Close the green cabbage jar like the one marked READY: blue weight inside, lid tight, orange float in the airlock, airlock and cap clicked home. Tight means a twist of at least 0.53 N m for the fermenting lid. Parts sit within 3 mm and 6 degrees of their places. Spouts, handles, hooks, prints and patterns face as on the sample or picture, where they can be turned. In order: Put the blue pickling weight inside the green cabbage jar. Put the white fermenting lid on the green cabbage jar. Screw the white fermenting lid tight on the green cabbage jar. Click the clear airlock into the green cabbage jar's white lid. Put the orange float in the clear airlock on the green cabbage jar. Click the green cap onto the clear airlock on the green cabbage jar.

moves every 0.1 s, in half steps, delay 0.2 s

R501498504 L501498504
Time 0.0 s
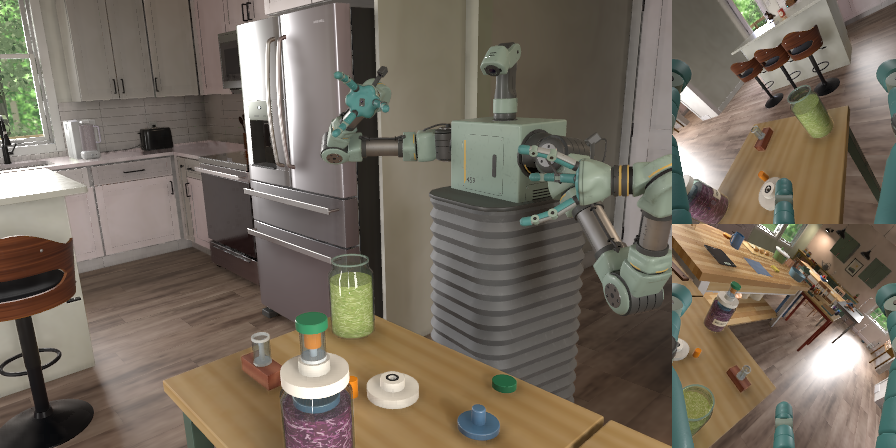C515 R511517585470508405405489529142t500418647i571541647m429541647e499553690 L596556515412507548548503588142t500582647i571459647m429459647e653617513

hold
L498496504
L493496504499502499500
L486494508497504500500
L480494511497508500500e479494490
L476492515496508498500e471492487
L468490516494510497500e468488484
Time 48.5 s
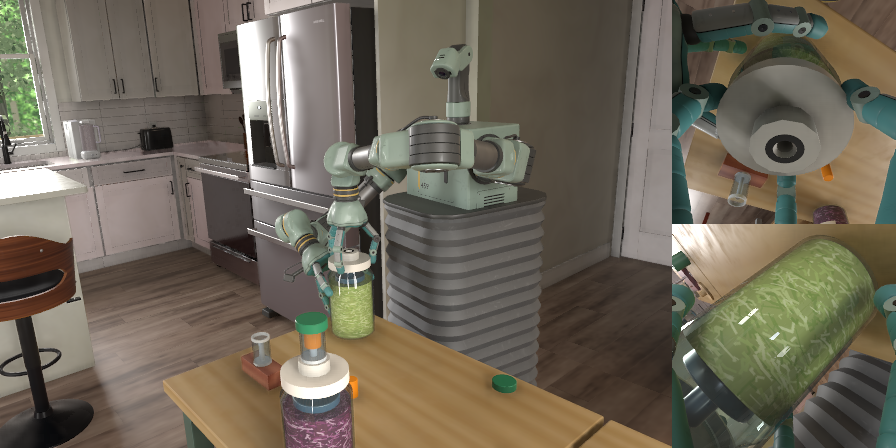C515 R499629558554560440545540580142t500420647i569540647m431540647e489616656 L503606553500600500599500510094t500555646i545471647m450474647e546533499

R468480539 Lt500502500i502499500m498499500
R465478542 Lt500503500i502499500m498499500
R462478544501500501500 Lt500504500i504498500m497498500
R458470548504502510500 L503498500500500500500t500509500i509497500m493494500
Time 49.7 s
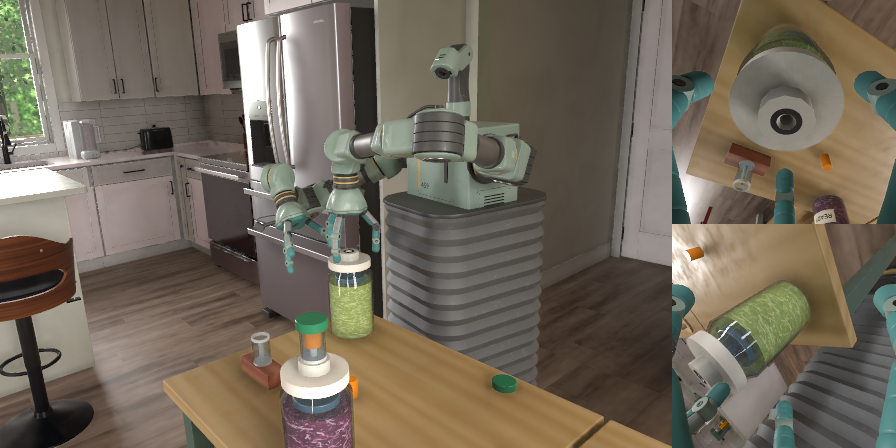C515 R473605577524581447537543583142t500420647i569540647m431540647e472590669 L502595552495600499599505511116t500566646i557467646m442468646e549526499

R451386478511506523500 L452456446491492539500t500489500i489506500m512506500
R455390473508504517500e477398447 L441480438490490542500t500493500i489506500m511506500
R460400475507502513500 L434496430492490541500t500496500i489506500m511506500
R469422479 L428514425492490538500t500496500i489506500m511506500
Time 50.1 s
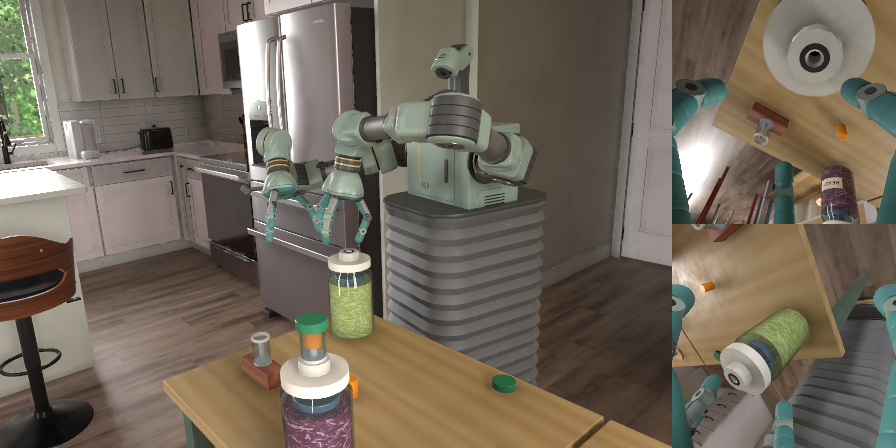C515 R463585574509588453534542584142t500420647i569540647m431540647e465569662 L493586543472596493595529516091t500554647i546473646m455474646e556522495

R480448488 L423524419495488535500t500494500i491505500m505503500
R490474496501500501500 L421536417496488528500t500492500i496503500m504502500
R497488500 L421544420498488521500t500492500i500501500m500500501
L423552422500488511500t500492499i489507498m512507498
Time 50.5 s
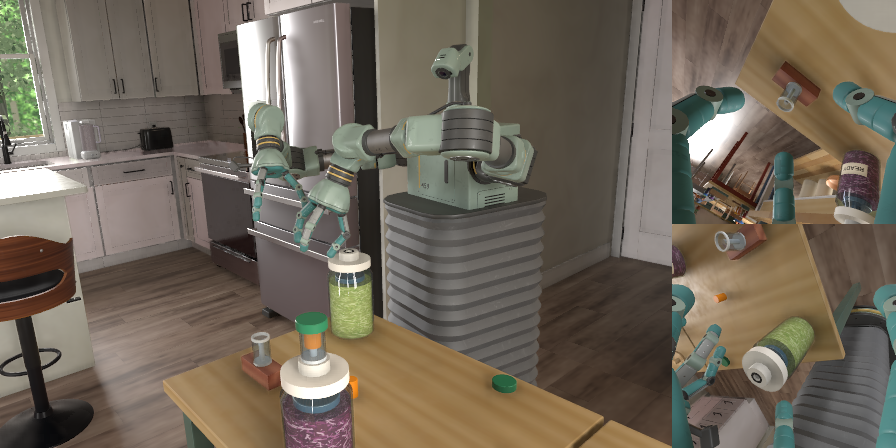C515 R458575571506589455533541585142t500420647i569540647m431540647e464559657 L478590528453587487585549521071t500548647i535479646m463479646e559529490

L425560425503488503500t500498500i498501500m502501500
L430568429503488494500t500493499i493504498m507504498
L434574433504488490500t500498501i504498501m497498501
L445580445505490487500
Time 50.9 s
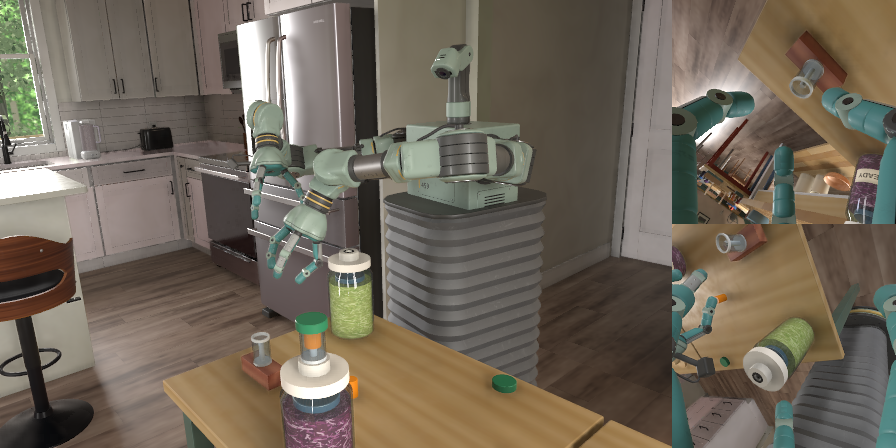C515 R458574571506589455532541585142t500420647i569540647m431540647e464559657 L464601513452586484581551528058t500540646i530483646m469482646e555539491

L456582456503490489500
L474568475502494493500
L489546488
L499522499500500500500
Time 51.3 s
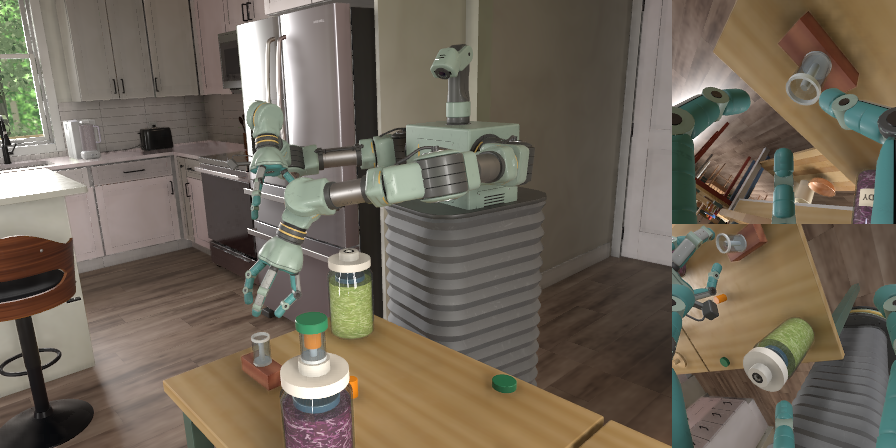C515 R458574571506589455532541585142t500420647i569540647m431540647e464559657 L455616504459590483583544534061t500539647i533481647m467481647e546548496

hold
hold
hold
hold
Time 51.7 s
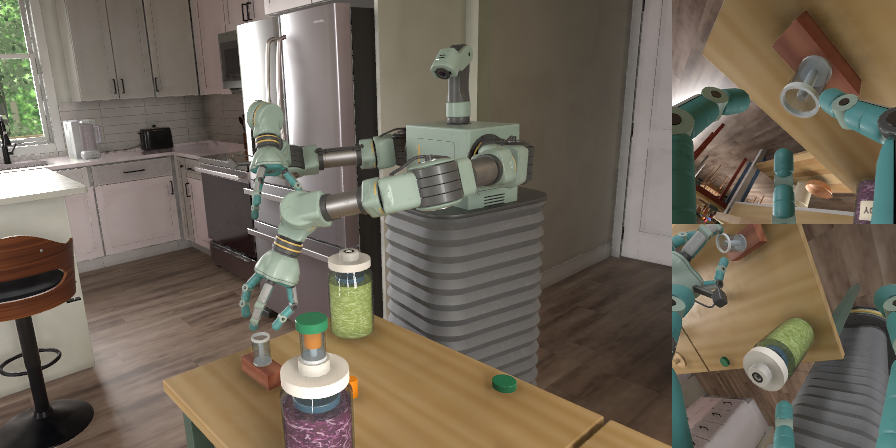C515 R458574571506589455532541585142t500420647i569540647m431540647e464559657 L455619504459590483583544534062t500539647i534481647m467481647e546550496

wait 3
R501498501
hold
hold
L504506499
L504516496
L506534494
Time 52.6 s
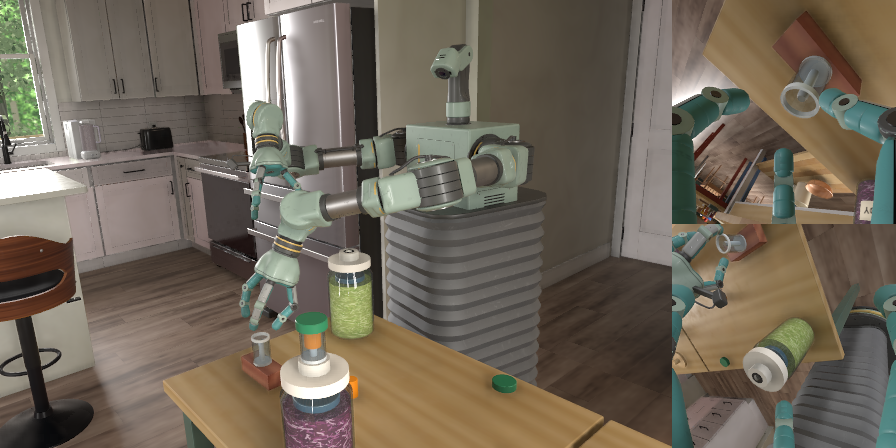C515 R457575571506589455532541585142t500420647i569540647m431540647e464559657 L455619504459590484583544534062t500539647i534481647m467481647e546550496

L504544496
L504552499
L503548500t500495500i496502500m504502500
L503536500t500494500m504503500
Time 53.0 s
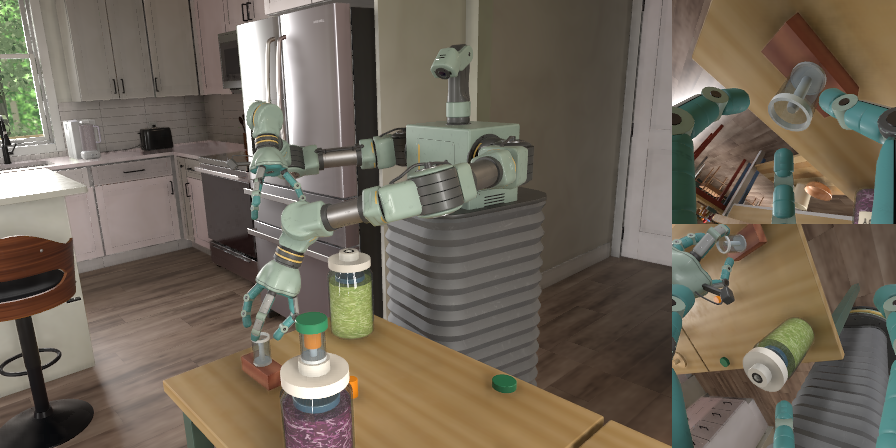C515 R457575571506589455532541585142t500420647i569540647m431540647e464559657 L455627503459590484583544534062t500539647i534481647m467481647e546555496

L503524503t500494500i496502500m504503500
Lt500494500i496502500m504503500
L503504503t500494500i496502500m505502500
Lt500494500i496502500m505502500
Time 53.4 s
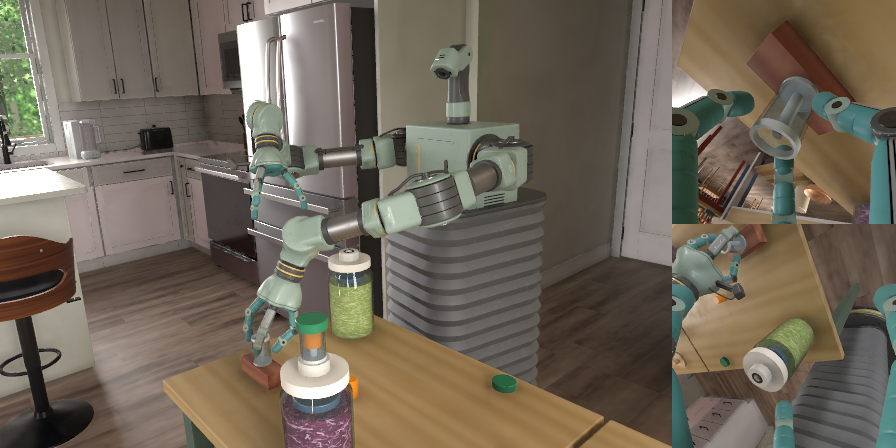C515 R457575571506589455532541585142t500420647i569540647m431540647e464559657 L455633503459590484583544534050t500532647i529483647m471484647e545558497

Lt500494500i496502500m505502500
Lt500494500i496502500m504503500
Lt500499500i496502500m504503500
Li496503500m500501500
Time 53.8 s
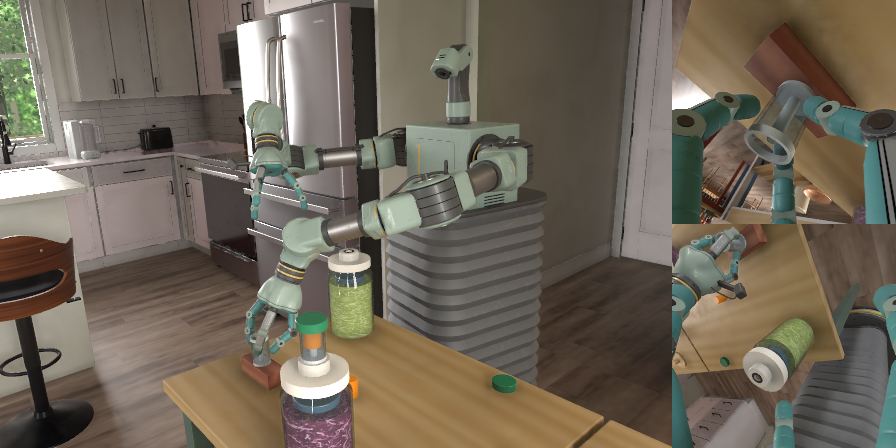C515 R457575571506589455532541585142t500420647i569540647m431540647e464559657 L455633503459590484583544534038t500525647i525486647m477486647e545559497

Lt500486494i486508494m515509493
Lt500473487i472516483m529517482
Lt500469484i468518478m534519477
Lt500474487i472516482m530517481
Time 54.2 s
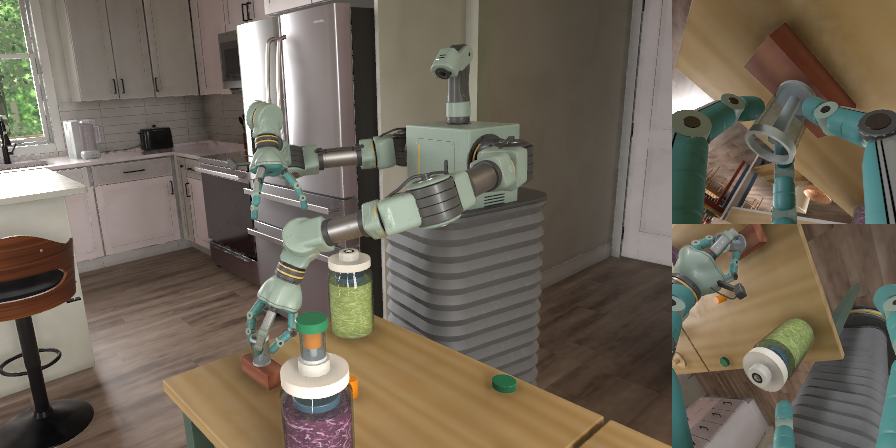C515 R457575571506589455532541585142t500420647i569540647m431540647e464559657 L455633503459590484583544534033t500524646i522488646m478488646e545559497

L500492500t500471483i467519477m534520475
L500482500t500468481i464521474m537522472
L500470500
L500454500
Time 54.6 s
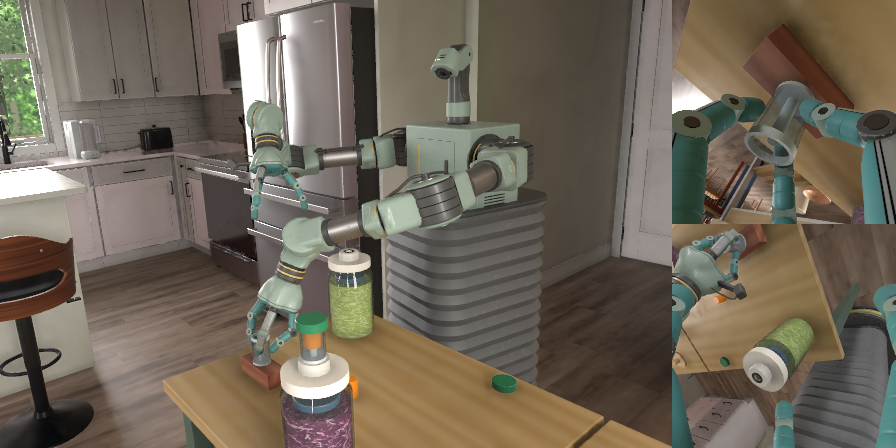C515 R457575571506589455532541585142t500420647i569540647m431540647e464559657 L455633503460590484584543534032t500522646i522488646m479487646e545558497

L501442501
L506424506
L517414515e512454492
L533402529t500474486i470517480m532519479e519446488
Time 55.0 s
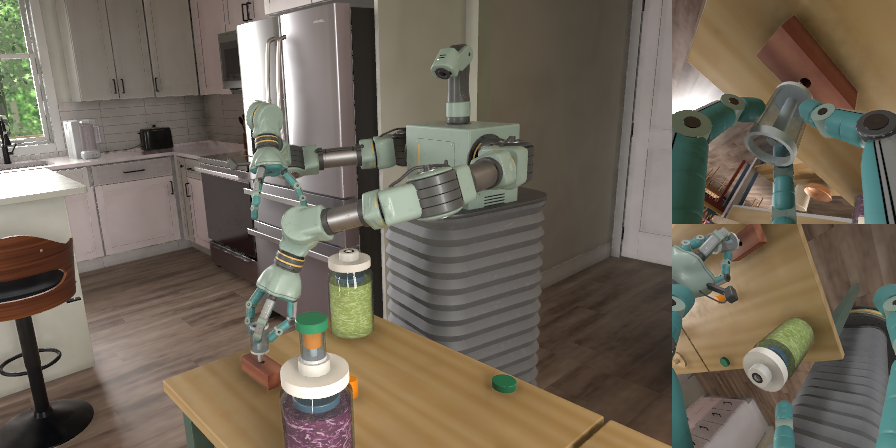C515 R457575571506589455532541585142t500420647i569540647m431540647e464559657 L455624503459590484583544534032t500522646i522488646m479487646e546552496

L547400544t500478489i474515484m527516483e522442488
L559402557
L566410564t500475487i470517481m531518480
L571418568t500472484i467519477m534520476
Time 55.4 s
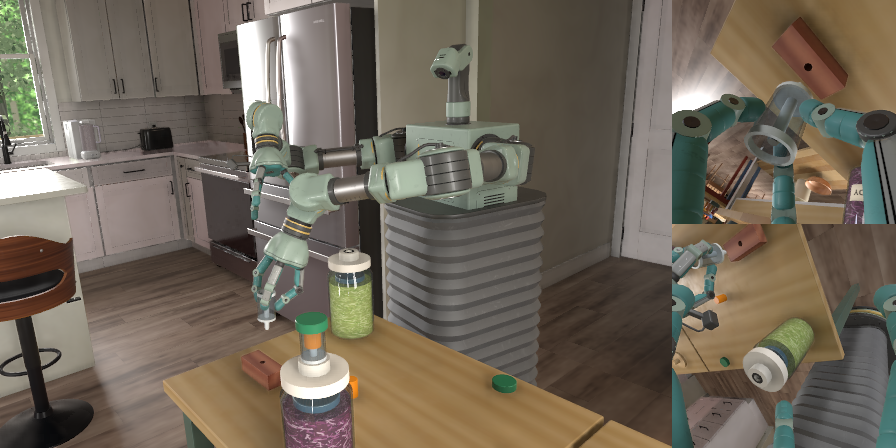C515 R457575571506589455532541585142t500420647i569540647m431540647e464559657 L462606510459590483583544534032t500522646i522488646m479487646e551541493

L572424572t500469482i464520474m537522472
L575430575
L577434578
L580440578
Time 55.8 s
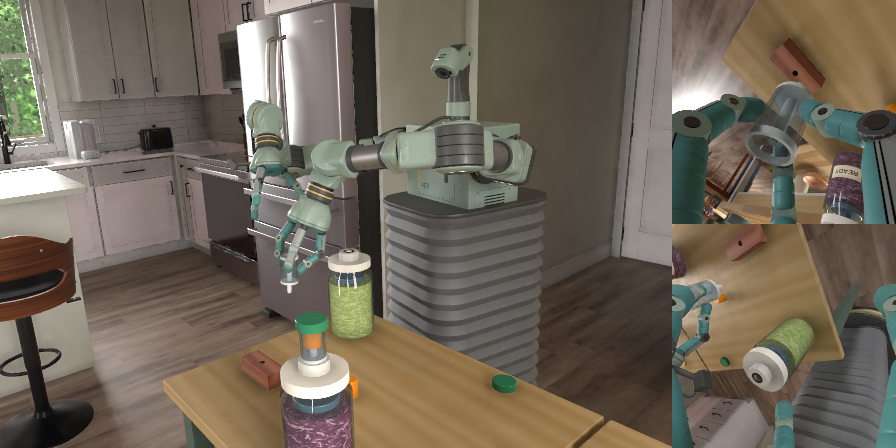C515 R457575571506589455532541585142t500420647i569540647m431540647e464559657 L475592523459589483583545534032t500522646i521488646m479487646e556530492

L581446583
L583454584
L581460585
L579472583
